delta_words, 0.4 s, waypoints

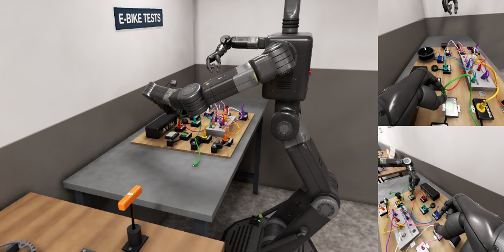R 147 308 1769, 9 82 -57, -99 0 -15, 10, tips 15 29 124, 15 65 125, 6 43 74, -10 40 66, -21 39 59. L -57 471 1397, 54 84 0, -1 1 -100, 0, tips 15 -36 124, 17 -57 126, 7 -45 62, -10 -43 56, -22 -42 51. Base. Camera 1421, -1 35 94, 100 2 0

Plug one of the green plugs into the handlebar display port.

R near 1 close 1t500500500i500501500m500500500r500500499l501500500 L right 1 down 39 away 4 cw 1 close 1t503485495i502516494m500500500r499500500l500500500 B500500500
